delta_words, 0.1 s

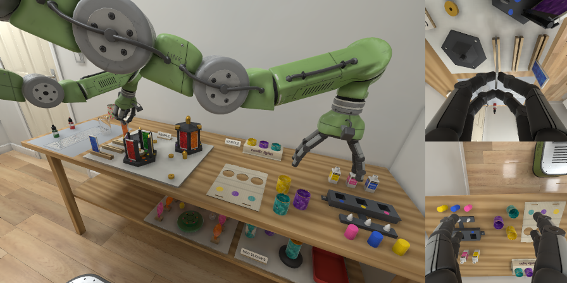R 310 268 424, 0 100 0, -93 0 37, 126, tips 18 -74 147, 18 74 147, -18 74 147, -18 -74 147. L -428 343 892, -37 91 20, -46 0 -89, 0, tips 18 7 146, 18 -6 146, -18 -6 145, -18 4 146. Base. Camera 499, 2 44 90, 100 -4 0

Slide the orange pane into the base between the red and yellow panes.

R right 0 tipaway 0 L right 5 up 41 near 5 cw 16t500479488i500531480m500528481r500470480 B500500500
